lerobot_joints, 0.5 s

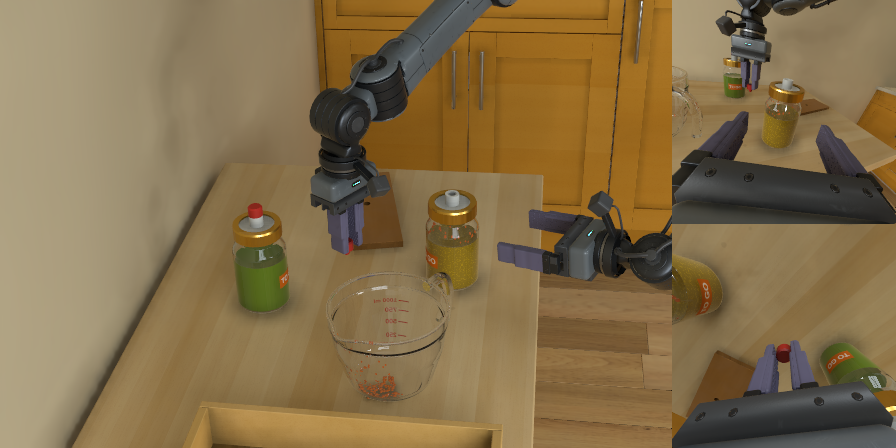R joints 9 -5 -19 66 5 -76 84, 448 -101 93, 0 0 -100, 94 34 0, 20. L joints 5 29 -94 60 45 40 -139, 236 55 115, 49 -86 -10, -87 -50 0, 94. Torso joints 756. Base. Camera 1065 1208 1003, -36 -78 -52, -89 44 -5
{"right_j1.pos": 9.3, "right_j2.pos": -4.5, "right_j3.pos": -18.9, "right_j4.pos": 65.5, "right_j5.pos": 5.3, "right_j6.pos": -75.7, "right_j7.pos": 84.4, "right_grip.pos": 21, "left_j1.pos": 5.5, "left_j2.pos": 29.4, "left_j3.pos": -93.8, "left_j4.pos": 60.5, "left_j5.pos": 44.6, "left_j6.pos": 40.3, "left_j7.pos": -139.5, "left_grip.pos": 100, "t1.pos": 756.1, "forward.pos": 0.0, "left.pos": 0.0, "turn_left.pos": 0.0}

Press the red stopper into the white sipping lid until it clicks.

{"right_j1.pos": -2.7, "right_j2.pos": 1.9, "right_j3.pos": -30.6, "right_j4.pos": 93.9, "right_j5.pos": 12.1, "right_j6.pos": -90.6, "right_j7.pos": 88.8, "right_grip.pos": 0, "left_j1.pos": 5.5, "left_j2.pos": 29.4, "left_j3.pos": -93.8, "left_j4.pos": 60.4, "left_j5.pos": 44.6, "left_j6.pos": 40.3, "left_j7.pos": -139.5, "left_grip.pos": 100, "t1.pos": 756.1, "forward.pos": 0.0, "left.pos": 0.1, "turn_left.pos": 0.0}
